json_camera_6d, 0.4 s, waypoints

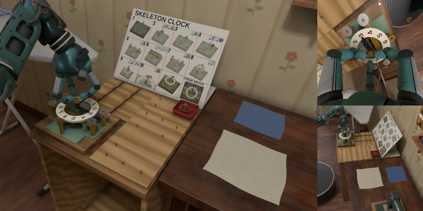R -234 -20 676, -9 81 58, -100 -5 -8, 22, tips 0 -19 137, 17 10 136, -17 10 136. Base. Camera 1263, 9 -81 -58
{"arm": {"position": [-0.234, -0.020, 0.676], "rotation": [0.041, 0.587, -0.809, -0.995, -0.047, -0.084], "gripper": 0.022, "thumb": [0.000, -0.019, 0.137], "index": [0.017, 0.010, 0.136], "middle": [-0.017, 0.010, 0.136]}, "base": [0.000, 0.000, 0.000]}

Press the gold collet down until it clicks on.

{"arm": {"position": [-0.236, -0.009, 0.684], "rotation": [0.041, 0.587, -0.809, -0.995, -0.047, -0.084], "gripper": 0.021, "thumb": [0.000, -0.019, 0.137], "index": [0.016, 0.010, 0.136], "middle": [-0.016, 0.010, 0.136]}, "base": [0.000, 0.000, 0.000]}
